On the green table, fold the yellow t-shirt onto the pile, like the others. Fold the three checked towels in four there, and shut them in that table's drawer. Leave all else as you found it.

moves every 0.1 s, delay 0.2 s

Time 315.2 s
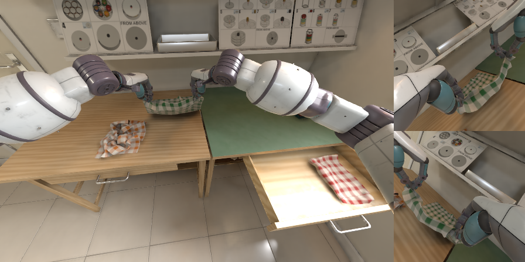C546 R501583393486595528457469585000t523551651i530570654m506568653e624567313 L442584384505595530484531406000t521446651i530434653m506433654e351562267 E491546

R506474495505500502500t500510496 L504474495505500499500
R506473495506500503500i500490497 L504473496506500499500e497492498
R506474494505500503500 L505474495506500499500e497492498
R507474494505500502500 L505474494506500499500
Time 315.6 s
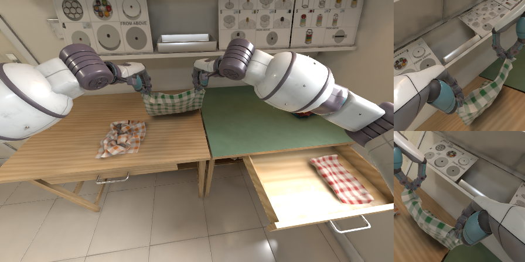C546 R503572392483592535459461582000t523552651i530571654m506567653e628564311 L444573382506592538485539409000t521446651i530434653m506433654e350560266 E491546

R508474493505500502500m500498499 L505474493505500499500
R509473493505500503500 L506474493505500499500
R509473493505500503500 L507473493505500499500
R509474493504500502500e509489494 L508474492505500500500
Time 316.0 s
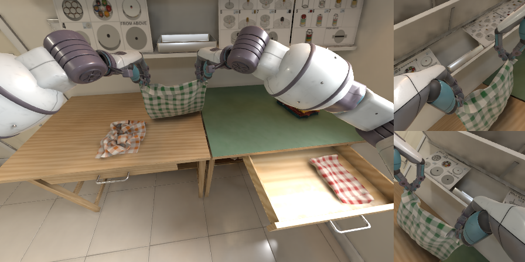C546 R506560389480588542460453579000t522552651i530570654m506567653e631561308 L446561380508588546486547413000t521446651i530434653m506433653e349557265 E491546

R510474492504500502500e510488493 L508474492505500500500
R511475492504500502500e512490491 L509475491505500499500
R511476491504500502500 L510476491505500499500
R511476491504500502500 L511476491504500499500e500492504
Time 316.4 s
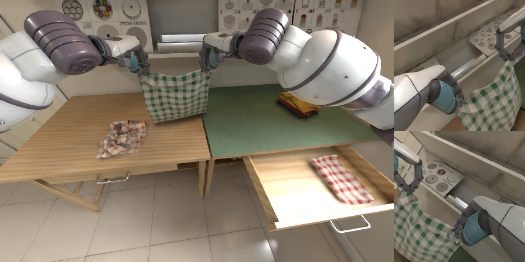C546 R510550386477585547462447576000t522552651i530570654m506567653e636558305 L449551377508585552486553416000t521446651i530434653m506433653e349555266 E491546

R510479491504500502500 L511478491504500499500e502491505
R511480491503500502500 L510480491504500500500
R511481491503500501500 L510481491503500500500
R511484491502500501500 L511483491502500500500
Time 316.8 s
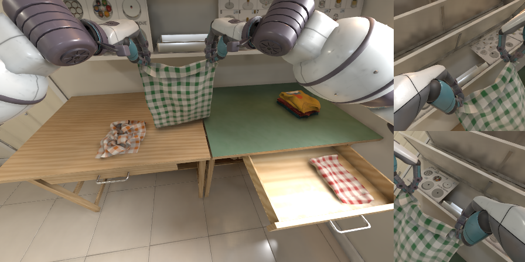C546 R515539382474581553464441572000t522552651i530570654m506567653e641555301 L454539373510581558487559420000t521446651i530434653m506433653e350552268 E491546

R511484492502500501500 L511485491502500500500
R512486492502500501500 L511486491502500500500
R512487491502500501500 L511487491502500499500
R512487490502499501500 L512487490502500499500
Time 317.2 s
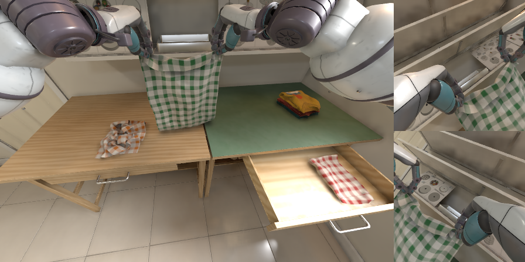C546 R520531378473578556465438570000t521553651i530570654m506566652e645552297 L459532369510579561487562423000t521446651i530434653m506433653e352550271 E491546

R511488490t502509497 L511489490502500500500
R512490490501500501500 L512490490502500500500e504492507
R512490491e512492486 L512491491
R512491490501500501500 L512491490501500500500
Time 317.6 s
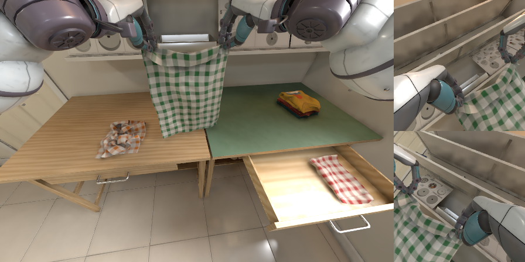C546 R525526374471577558465436568000t521553651i530570654m506566652e649549292 L464527365510576564487564425000t521446651i530434653m506433653e354548274 E491546

R512491490 L512491490
R512492491501500500500 L512492490501500500500
R512492491501500500500 L512492491
R511493490 L512493491501500500500
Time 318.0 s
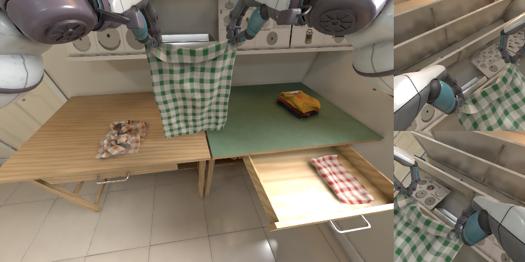C546 R530521370471575559466434567000t521553651i530570654m506566652e654546285 L469523361511575565488566426000t521446651i530434653m506433653e356545278 E491546

R509495493 L509495493
R504498497 L505497496
hold
R499500501501500500500
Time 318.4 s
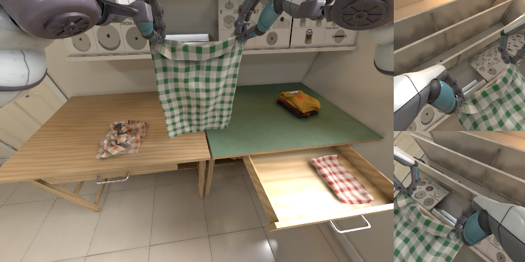C546 R534519367470575560466434567000t521553651i530570654m506566652e658544280 L473520358511574566488567427000t521446651i530434653m506433653e359543281 E491546

hold
hold
hold
hold
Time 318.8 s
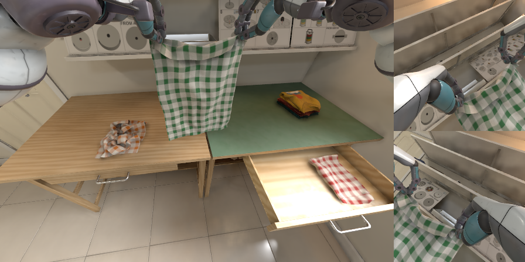C546 R534519367470574560466433566000t521553651i530570654m506566652e658544279 L474520357511575566488567426000t521446651i530434653m506433653e360543282 E491546

hold
hold
hold
hold
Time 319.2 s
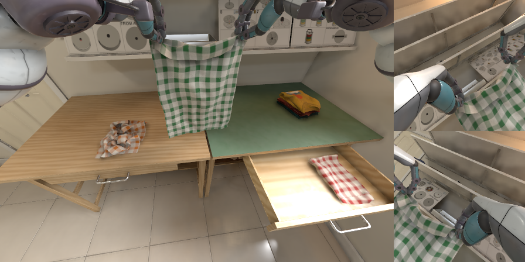C546 R534519367470574560466433566000t521553651i530570654m506566652e658544279 L474520357511575566488567426000t521446651i530434653m506433653e359543282 E491546

hold
hold
hold
hold
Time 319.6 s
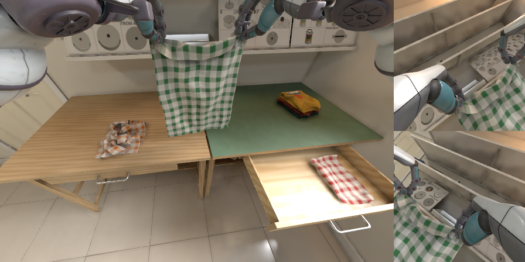C546 R534519367470574560466433566000t521553651i530570654m506566652e658544279 L474520357511575566488567426000t521446651i530434653m506433653e359543282 E491546

hold
hold
hold
hold
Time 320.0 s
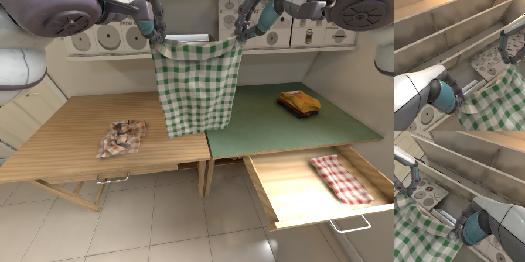C546 R534519367470574560466433566000t521553651i530570654m506566652e658544279 L474520357511575566488567426000t521446651i530434653m506433653e359543282 E491546

hold
hold
hold
hold
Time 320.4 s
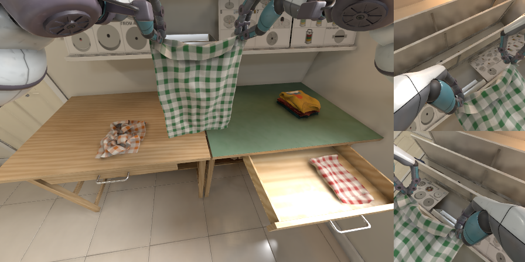C546 R534519367470574560466433566000t521553651i530570654m506566652e658544279 L474520357511575566488567426000t521446651i530434653m506433653e359543282 E491546

hold
B498497500
B495492500
B492486500
B489481500
B486477501
R502500499 B484474501
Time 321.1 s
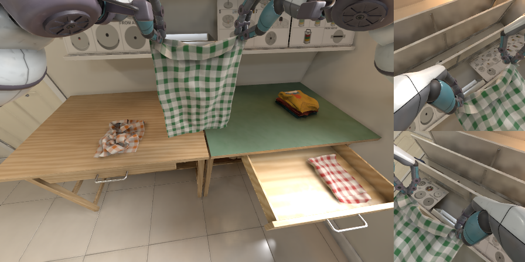C546 R534519367471574560466433566000t521553651i530570654m506566652e659544279 L474520357511575566488567426000t521446651i530434653m506433653e360543281 E491546

B482471501
B481468500
B479465500
B478464501
